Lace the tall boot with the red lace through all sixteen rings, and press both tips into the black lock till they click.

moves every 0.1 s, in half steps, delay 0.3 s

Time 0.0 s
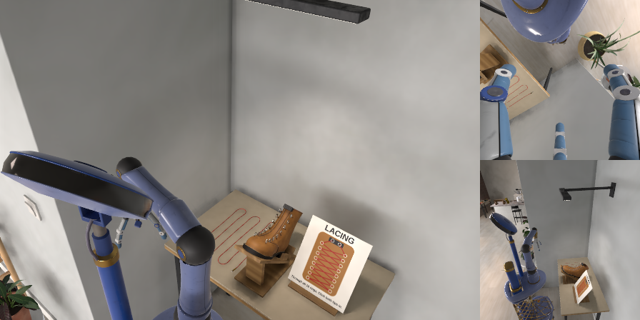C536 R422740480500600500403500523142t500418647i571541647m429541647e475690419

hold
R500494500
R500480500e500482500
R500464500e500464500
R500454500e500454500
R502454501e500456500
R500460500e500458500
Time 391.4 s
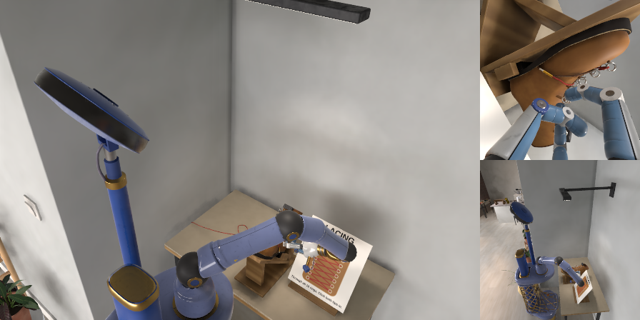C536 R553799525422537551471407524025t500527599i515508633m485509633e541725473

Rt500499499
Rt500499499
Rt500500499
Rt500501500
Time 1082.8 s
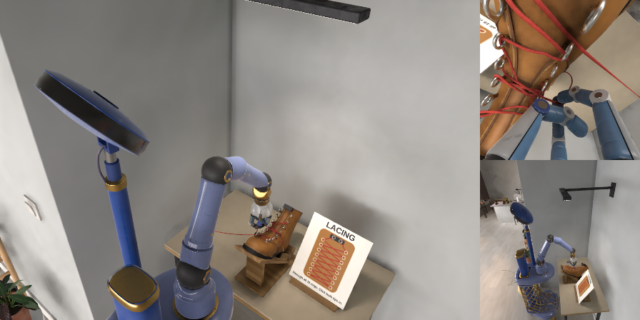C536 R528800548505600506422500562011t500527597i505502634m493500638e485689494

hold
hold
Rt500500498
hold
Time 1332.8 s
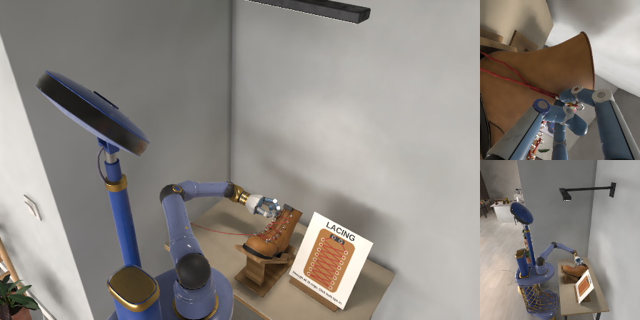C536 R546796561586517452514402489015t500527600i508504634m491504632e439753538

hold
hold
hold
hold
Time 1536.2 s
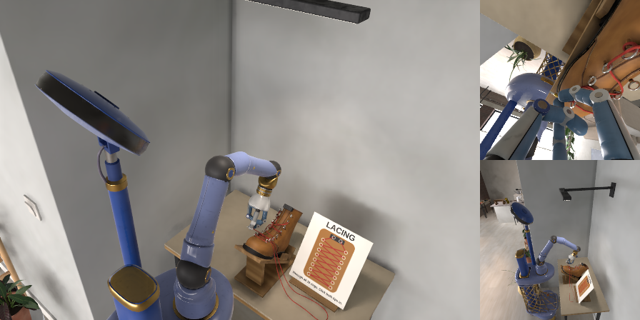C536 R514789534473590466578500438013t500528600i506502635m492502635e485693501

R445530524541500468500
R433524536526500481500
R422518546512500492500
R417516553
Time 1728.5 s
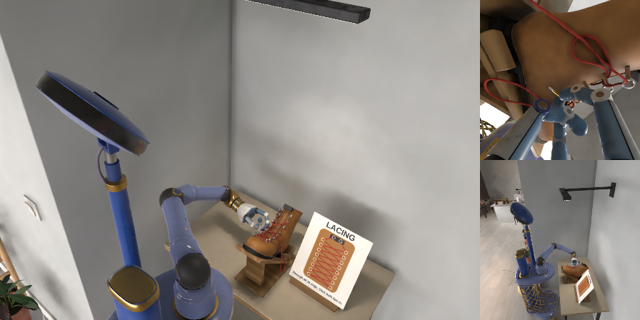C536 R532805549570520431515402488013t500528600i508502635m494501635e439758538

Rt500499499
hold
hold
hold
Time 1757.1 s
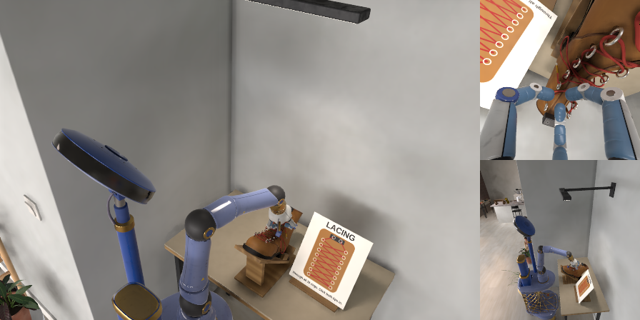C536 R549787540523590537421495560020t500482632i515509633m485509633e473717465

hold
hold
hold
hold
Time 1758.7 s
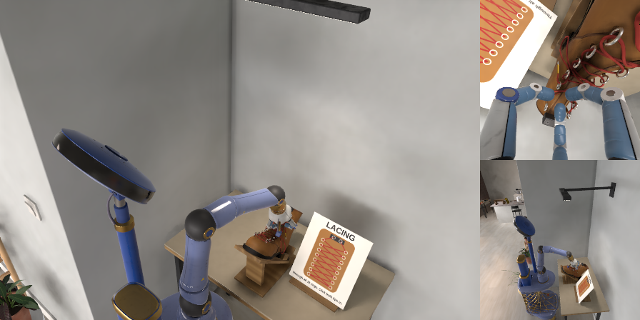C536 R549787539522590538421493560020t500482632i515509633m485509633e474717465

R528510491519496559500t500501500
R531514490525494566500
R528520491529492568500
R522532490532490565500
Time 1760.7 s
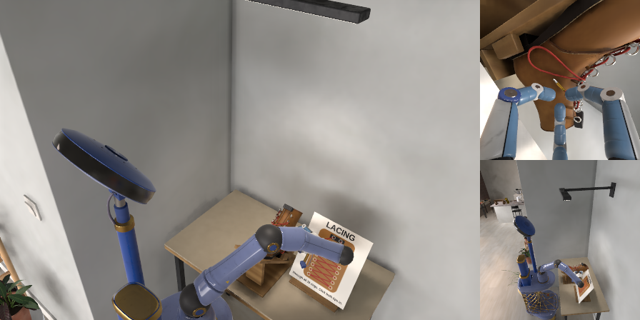C536 R558801536432531567475405519017t500486636i515509633m485509633e528747480

Rt500510494
Rt500509494
Rt500509494
Rt500509493
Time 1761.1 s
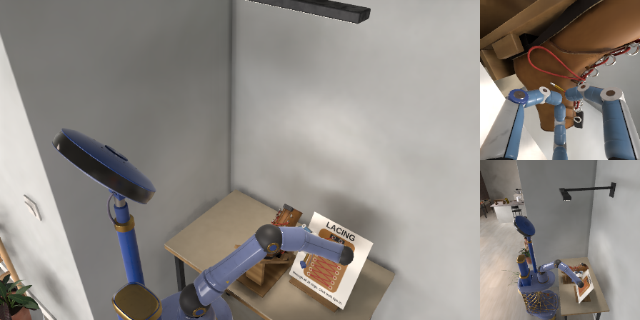C536 R558801536432531567475405519008t500499628i515509633m485509633e528747480

Rt500509493
Rt500508493
Rt500508492
Rt500507492
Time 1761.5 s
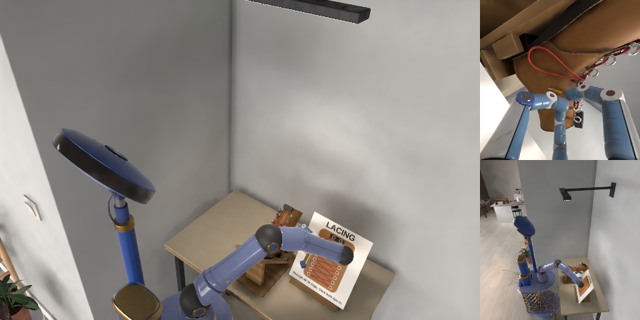C536 R558801536432531567475405519013t500508621i515509633m485509633e528747480

Rt500507492
Rt500507491
Rt500506491
Rt500506492
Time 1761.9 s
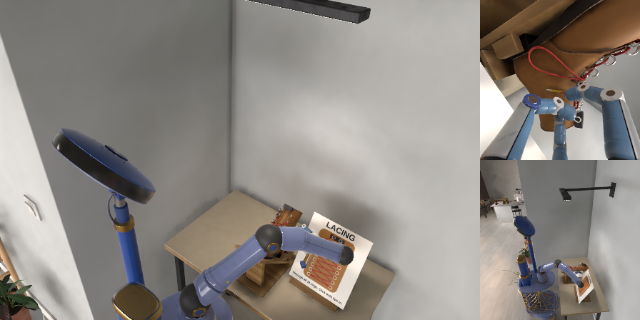C536 R558801536432531567475405519019t500518612i515509633m485509633e528747480

Rt500505492
hold
Rt500502497
hold
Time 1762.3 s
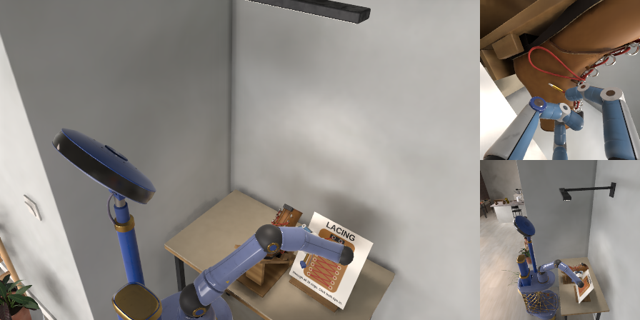C536 R558801536432531567475405519025t500526600i515509633m485509633e528747480

Rt500501501
Rt500501502
R500500500
Rt500499498
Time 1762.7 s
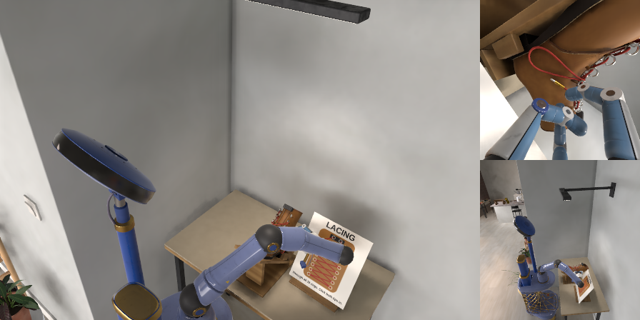C536 R558801536432531567475405519026t500527599i515509633m485509633e528747480

Rt500499499
R500500500501500503500t500499499
Rt500500499
R500500500500500500500
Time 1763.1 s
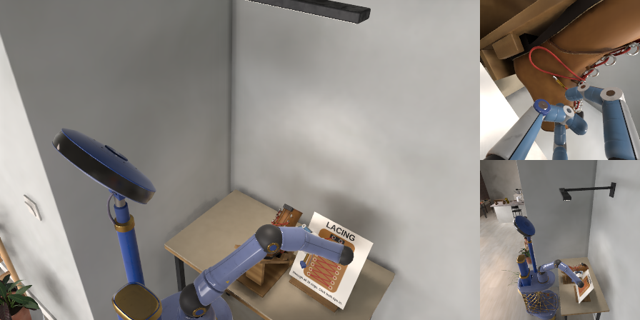C536 R558801536432531567475405519025t500527599i515509633m485509633e528747480

hold
Rt500500501
hold
Rt500501502
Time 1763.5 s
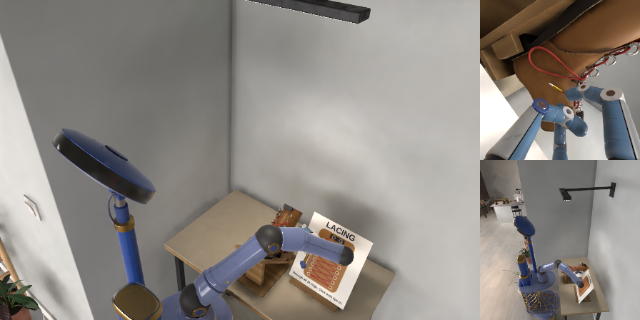C536 R557801536432531567476405519025t500527598i515509633m485509633e528748480

hold
Rt500500498
Rt500499499
hold
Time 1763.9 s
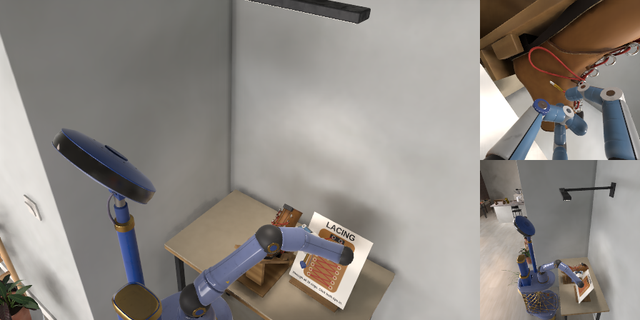C536 R557801536432531567476405519026t500528600i515509633m485509633e528748480

Rt500499499
Rt500500499
Rt500501500
Rt500500501
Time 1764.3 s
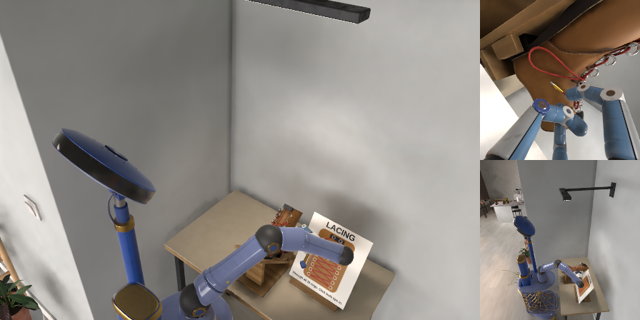C536 R557801536432531567476405519025t500527598i515509633m485509633e528748480

Rt500500502
Rt500500502
hold
Rt500500498
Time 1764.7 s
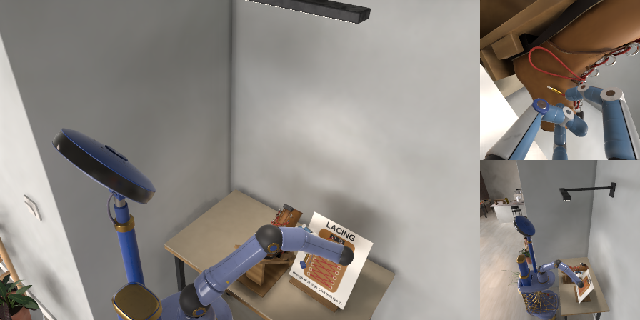C536 R557801536432531567476405519025t500527599i515509633m485509633e528748480

Rt500499498
hold
Rt500500499
hold
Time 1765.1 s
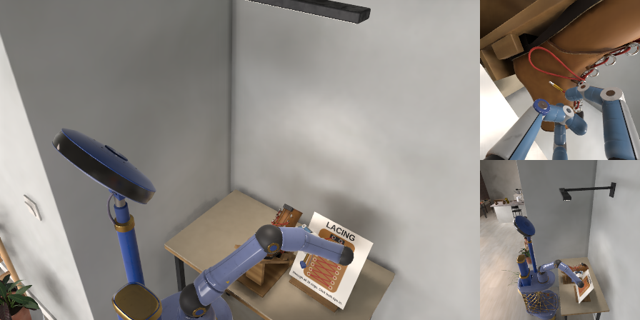C536 R557801536432531567476405519025t500527598i515509633m485509633e528748480

Rt500501500
Rt500500501
Rt500500502
Rt500500502
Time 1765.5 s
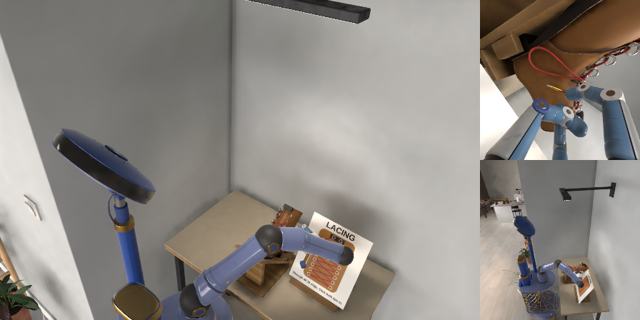C536 R557801536432531567476405519025t500527598i515509633m485509633e528748480

hold
Rt500500498
Rt500499498
hold
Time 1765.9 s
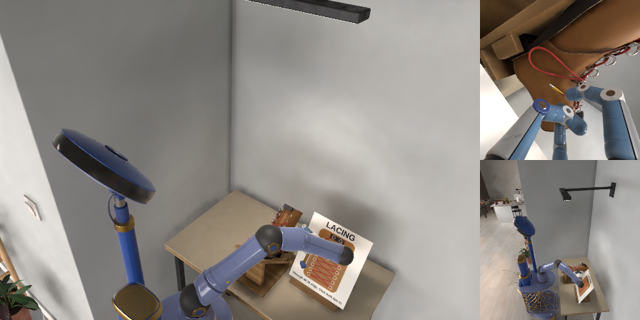C536 R557801536432531567476405519025t500527600i515509633m485509633e528748480

Rt500500499
hold
Rt500501500
Rt500500501
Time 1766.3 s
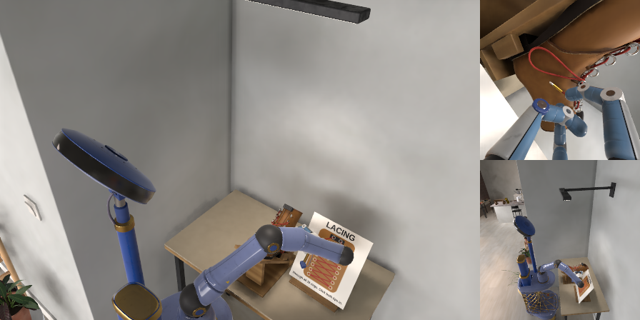C536 R557801536432531567476405519025t500527597i515509633m485509633e528748480

Rt500500502
Rt500500502
hold
Rt500500498
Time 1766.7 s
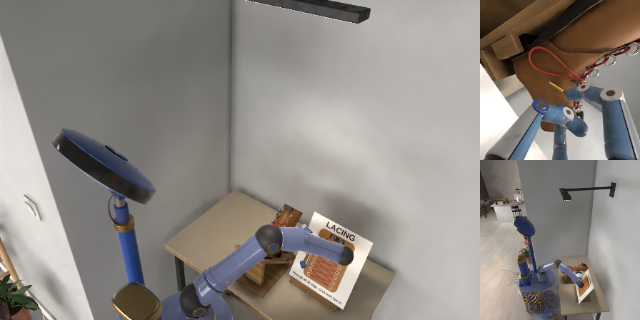C536 R557801536432531567476405519025t500527599i515509633m485509633e528748480

Rt500499498
hold
hold
hold
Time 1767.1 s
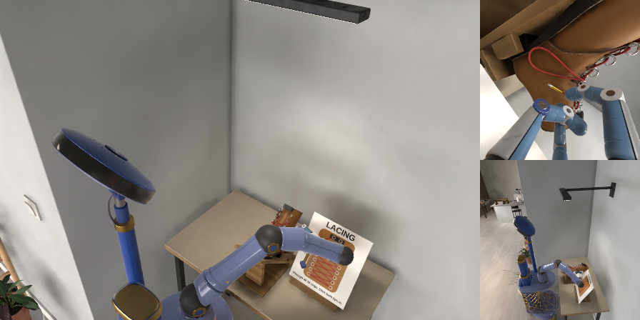C536 R558801536432531567476405519025t500527598i515509633m485509633e528748480

Rt500501500
Rt500501501
hold
Rt500501502
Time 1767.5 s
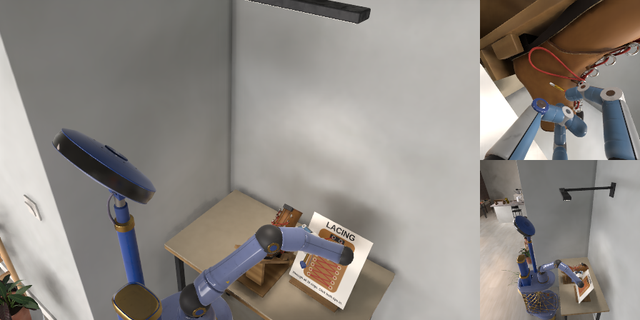C536 R557801536432531567476405519025t500526598i515509633m485509633e528748480

R494506508502496505500
R488514517506490511500t500500499e524526495
R485516519506490511500t500499499e522524490
R485510513e511510494
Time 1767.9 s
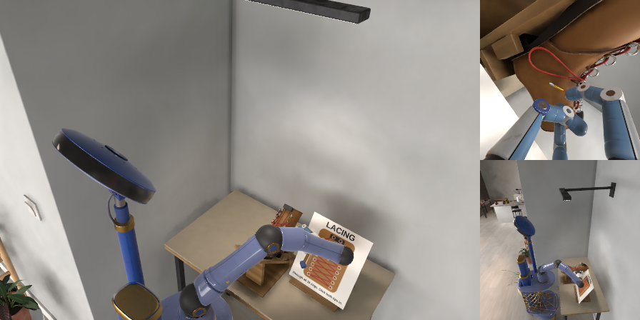C536 R557802537430528565478404518026t500528600i515509633m485509633e529748480

R488504508t500499499e501498498
R496502505500500500500t500500499
R500500500
Rt500501501
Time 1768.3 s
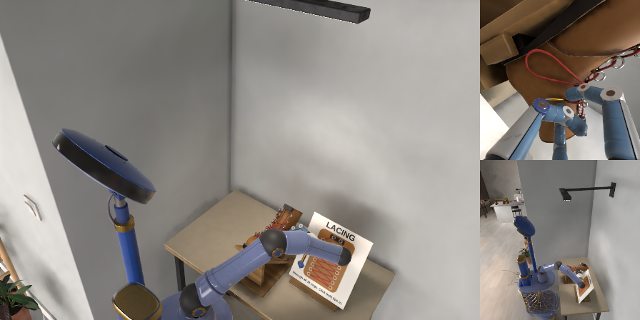C536 R554804540427524564481403515025t500527598i515509633m485509633e532751479

hold
Rt500501502
hold
R499500502t500499499
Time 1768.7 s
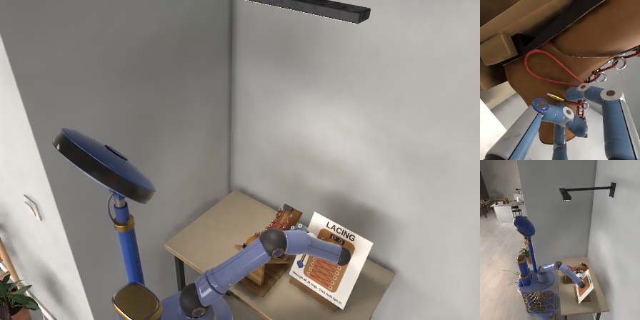C536 R554804540427524564481403515026t500527598i515509633m485509633e532751479

R497500503t500499499e501500492
R497500503e504500486
R497500501t500500499e503500488
hold
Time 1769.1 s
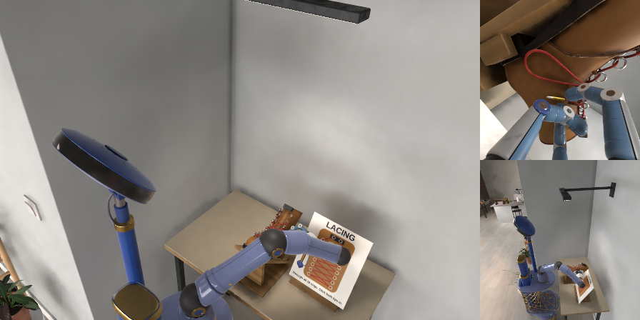C536 R554804540427524563481403515025t500527598i515509633m485509633e532751478

R497500501t500501500
R497500501t500500501
R497500503t500500502
Rt500500502
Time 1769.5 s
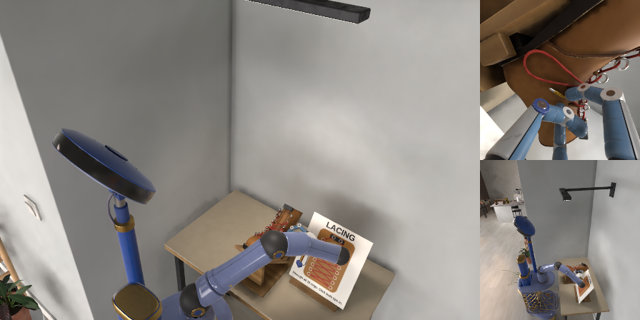C536 R553804540427524564481403515026t500528598i515509633m485509632e532751476

R500500500
Rt500500498
Rt500499499
Rt500499499
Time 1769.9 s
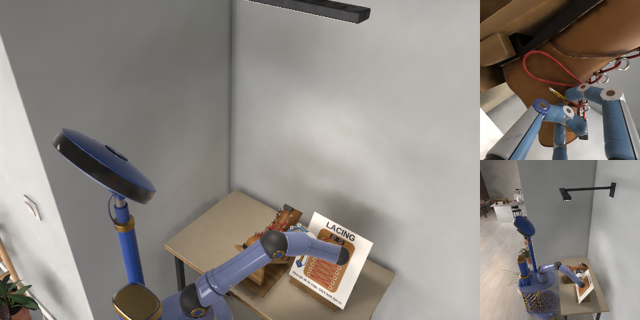C536 R553804540427524564481403515025t500527600i515509633m485509632e532751477

Rt500499499
Rt500500499
hold
R500500500500502500500t500501501
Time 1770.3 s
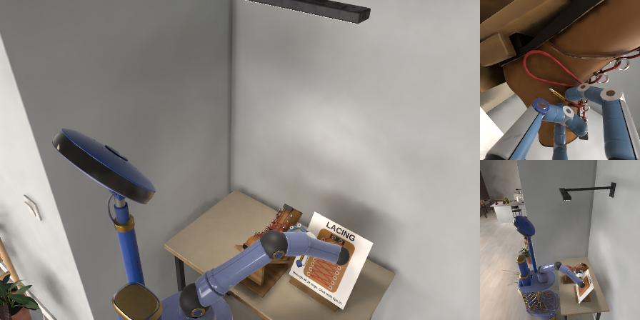C536 R553804540427524564481403515025t500527598i515509633m485509632e532751477

R497500501501506498500t500501502
R497500501501508498500
R497500501503508499500
Rt500499498
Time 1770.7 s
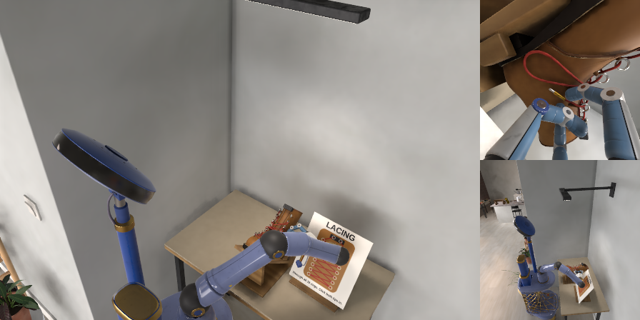C536 R553804540428524565481403515025t500527599i515509632m485509632e531750476

R499500502500502500500t500499499
Rt500499499
Rt500500499
hold
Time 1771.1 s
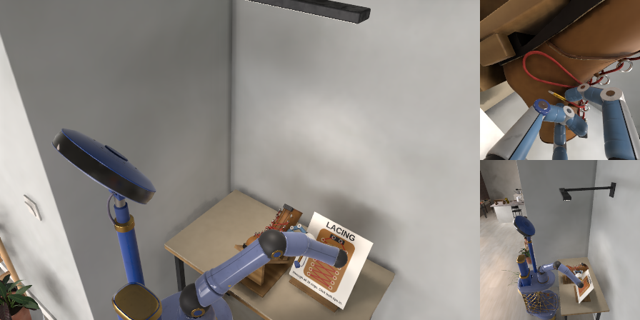C536 R553804541431524568481403515025t500527598i515509632m485509632e531749475

Rt500501500
Rt500500501
R498502499t500500502
R499506497t500500502
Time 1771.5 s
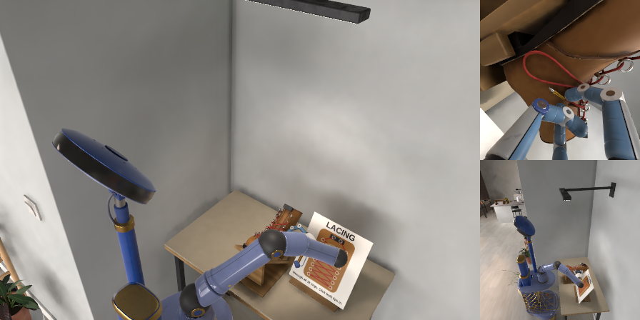C536 R553804541431524568481403515025t500527597i515509632m485508632e531749475

R499506497
Rt500500498
Rt500499499
Rt500499499
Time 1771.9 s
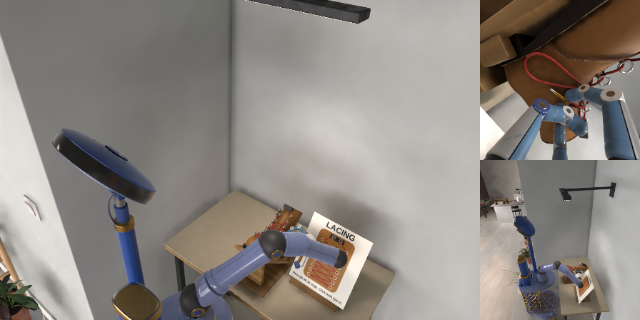C536 R553805540431524568481403515025t500527600i514510632m485509632e531749475

Rt500500499
R500500500t500500499
Rt500501500
Rt500500501
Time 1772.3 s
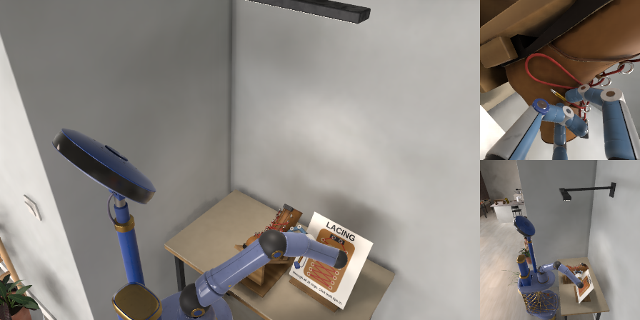C536 R553805540431524568481403515024t500527598i514510632m485509632e531749475

Rt500500502
Rt500500502
hold
R499500502500498500500t500500498
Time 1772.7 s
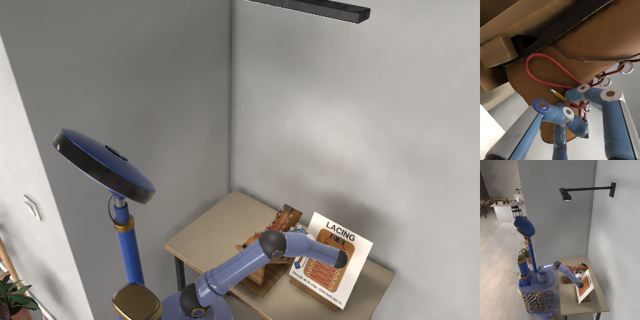C536 R553805540431524568481403515025t500527598i514510632m485509632e531749475

R499500502499494502500t500500498
R497500501499492502500
R497500501497492501500
hold
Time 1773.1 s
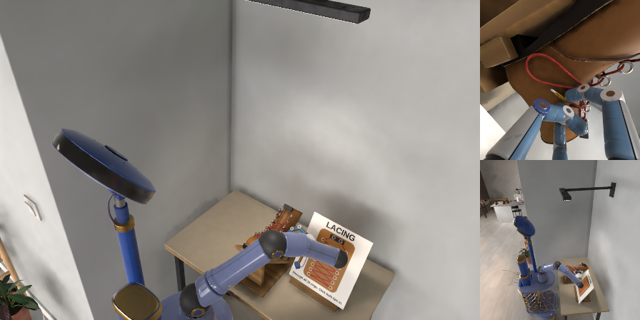C536 R553805540429524566482403515025t500527598i514509632m485509632e531750476

R499500502500498500500
Rt500500501
hold
Rt500501502
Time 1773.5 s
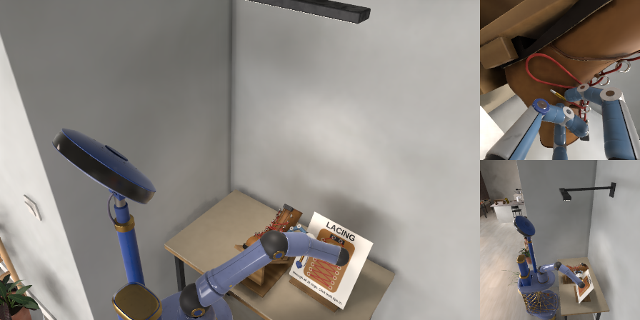C536 R553805540427524563481403515024t500527598i514509632m485508632e532751476

hold
Rt500499499
Rt500499499i497498501m504498501
hold
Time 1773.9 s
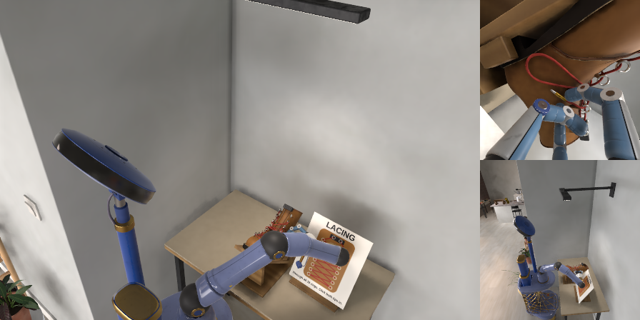C536 R553805540427524563481403515025t500528600i514509632m485508632e532751476

Rt500500499
Ri499499501m500500501
Ri501500502m498501502
Rt500500501i502500502m497501502
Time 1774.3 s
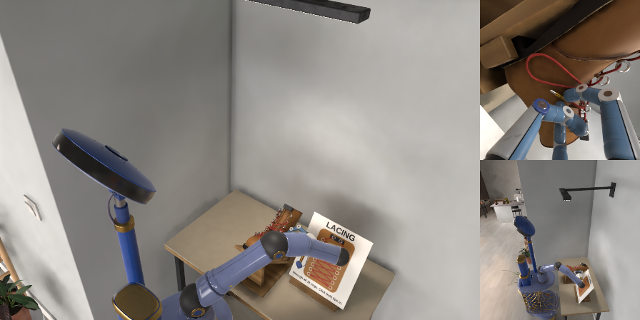C536 R553805540427524563481403515020t500527598i512507632m489507633e532751476

R497500501i503500502
hold
hold
hold
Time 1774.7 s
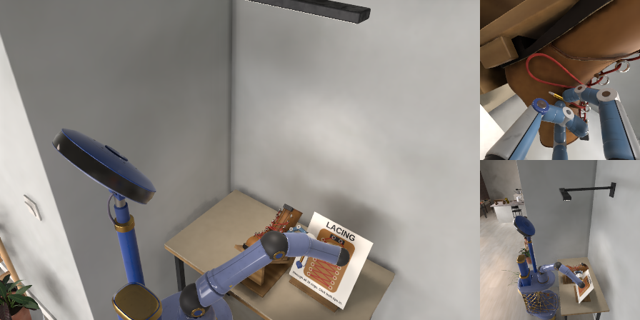C536 R553805540427524563481403515020t500527599i511507633m488506633e532751476

hold
R499500502
hold
hold
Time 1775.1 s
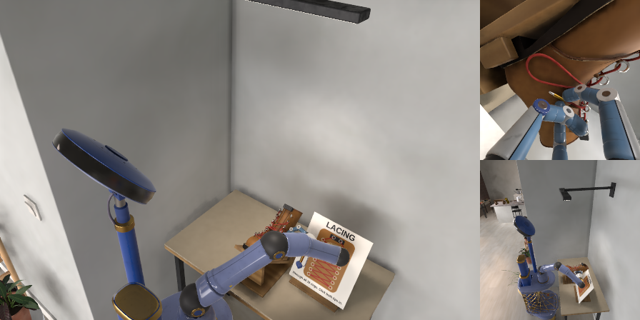C536 R553805540427524563481403515020t500527599i512506633m488506633e532751476

hold
Ri496498501m504498501
Rt500500501
R497500501t500501501
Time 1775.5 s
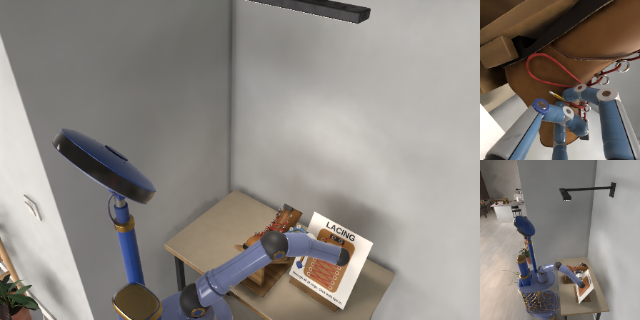C536 R553805540427524563481403515020t500527599i512506633m488507633e532751476

Ri500500501m500500501
Rt500500498i502501501m498501501
Rt500499499i503501502m497502502
Ri504501502m496502502
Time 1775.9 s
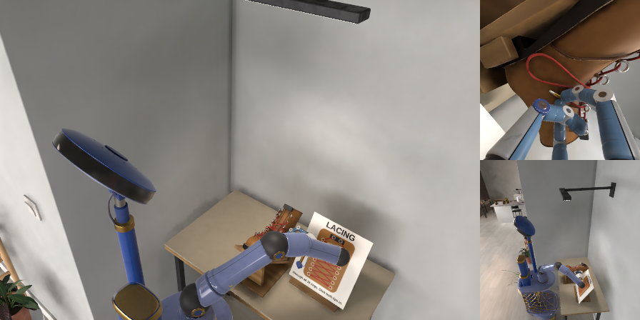C536 R553805540427524563481403515015t500528600i508505634m491505634e532751476

hold
hold
Ri496498501m504498501
Ri495498499
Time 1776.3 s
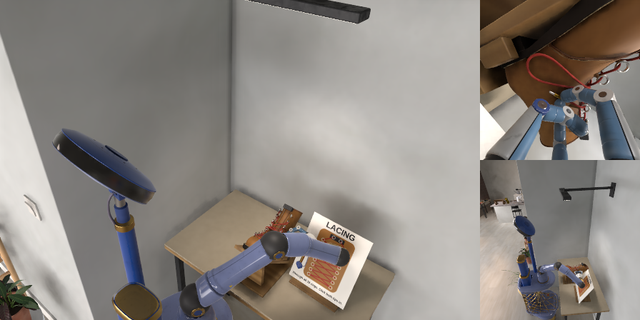C536 R553805540427524563481403515017t500527599i509505634m490505634e532751476

Rt500501501
Ri498499499m501500501
Rm500501501
Rt500499498
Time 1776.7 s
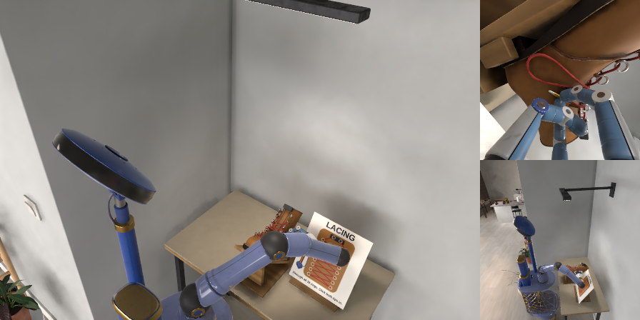C536 R554805540427524564481403515014t500527599i508504635m492504635e532751476

Rt500499499m499501501
Rt500499499
Rt500500499i499499499m499501502
hold
Rt500501500i499499500m498501502
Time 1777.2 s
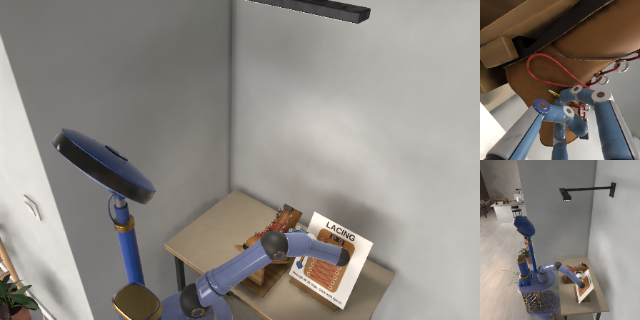C536 R553805540427524564481403515014t500527598i508504635m492504635e532751476

Rt500500501
Rt500500502
R499500502t500500502i500499500
R503498499m497502503
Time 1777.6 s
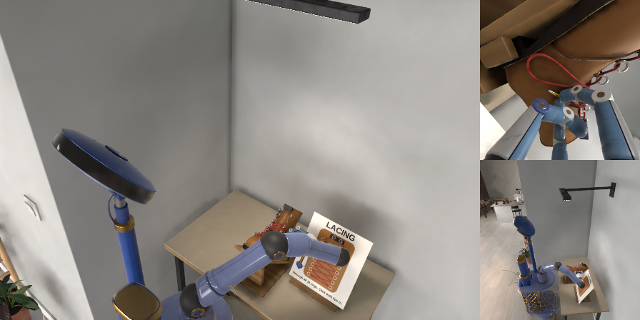C536 R553805540427524564481403515014t500527598i508504635m492504635e532751476

R503496497t500500498
R504494495t500499498i497499498m502500499
R507492494
R508492493t500500499i497500499m503499498
